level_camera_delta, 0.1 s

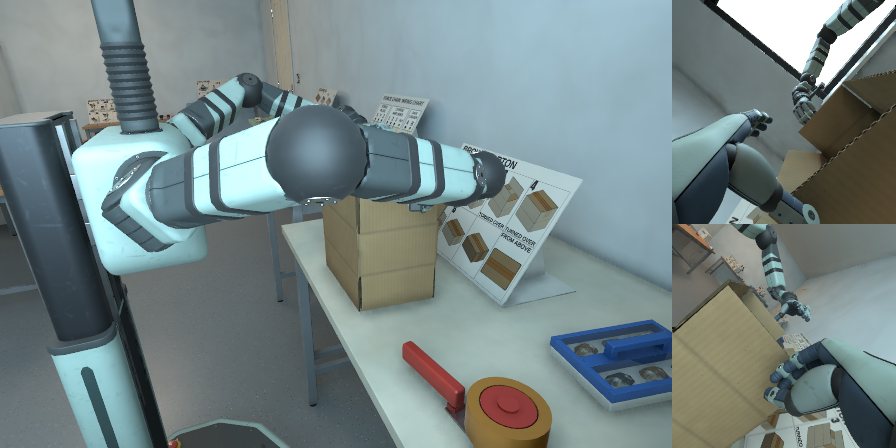R 152 259 717, -9 85 52, -15 -52 84, 5, tips 13 30 104, 18 48 105, 3 48 105, -10 49 102. L 81 220 956, 26 76 -59, -31 65 70, 81, tips 13 31 89, 18 -110 90, 3 -111 91, -11 -111 88. Base. Camera 1282, -2 38 93, 100 5 0

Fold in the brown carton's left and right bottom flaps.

R500500500500500500500t500500500i500499500m500500499r500501500 L500500500t499500500i500500500m500500500r500500500 B500500500
